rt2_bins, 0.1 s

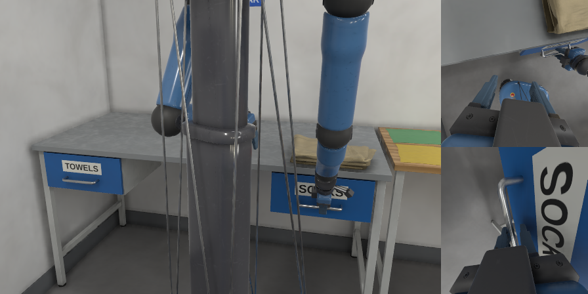R 496 -11 632, 46 21 -86, 78 36 51, 25. L 310 224 893, 38 0 -93, 5 -100 2, 70. Base. Camera -849 -611 1319, 74 61 -30, 64 -77 0

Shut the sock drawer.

0 127 127 128 128 128 128 188 128 128 128 128 128 128 64 128 128 128
